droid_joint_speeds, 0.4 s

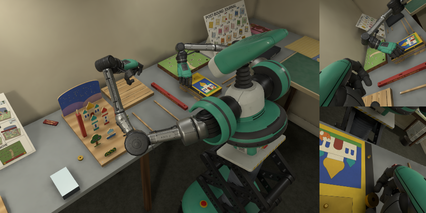R joints 104 29 -86 80 123 -100 -100, 490 -72 33, -1 -1 -100, -90 43 0, 18, tips 17 24 107, 17 70 108, 6 43 74, -10 40 65, -21 39 60. L joints 80 64 -20 94 121 -99 -37, 481 287 261, 6 -26 -96, -23 94 -26, 17, tips 17 -24 106, 17 -69 108, 7 -43 74, -10 -40 66, -21 -39 59. Torso joints 127. Base. Camera -327 832 992, 56 -47 -68, -65 -76 0

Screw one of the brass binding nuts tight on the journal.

[0.01, 0.07, -0.02, 0.06, 0.03, 0.11, 0.12, 0.90, 0.000, 0.000, 0.000, 0.003, -0.012, 0.000, 0.000, 0.000, 0.000, 0.000, 0.000, 0.000, 0.000, 0.000, 0.000, 0.00, 0.00, 0.00, 0.00, 0.00, 0.00, 0.00, 0.82, 0.000, 0.000, 0.000, 0.000, 0.000, 0.000, 0.000, 0.000, 0.000, 0.000, 0.000, 0.000, 0.000, 0.000, 0.000, 0.000, 0.000, 0.000, 0.000]
